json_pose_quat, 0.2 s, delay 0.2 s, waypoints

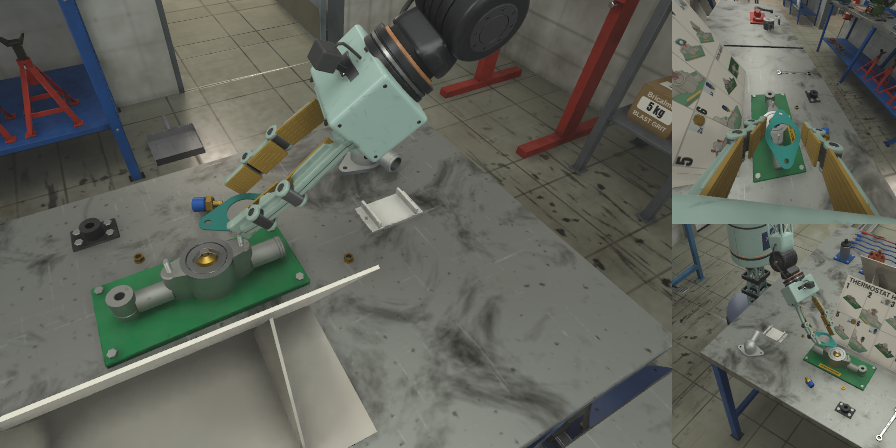R 824 -559 141, 71 -21 -67, -27 -96 1, 69. Camera 923 -140 538, -33 -60 -73, -88 47 2
{"arm": {"position": [0.824, -0.559, 0.141], "rotation": [0.061, 0.907, -0.124, 0.399], "gripper": 0.069}}

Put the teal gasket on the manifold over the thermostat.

{"arm": {"position": [0.887, -0.555, 0.120], "rotation": [0.049, 0.907, -0.100, 0.406], "gripper": 0.066}}
